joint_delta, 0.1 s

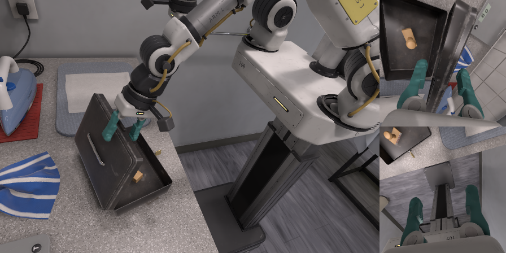R joints 4 4 11 125 -1 51 8, 376 -142 326, 0 0 -100, 0 -100 0, 72. L joints -46 49 -35 96 30 24 103, 556 50 207, 39 9 -92, 89 20 40, 49. Torso joints 883. Camera 604 410 584, -38 -63 -67, -92 36 18

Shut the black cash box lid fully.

L424503483569507414543500
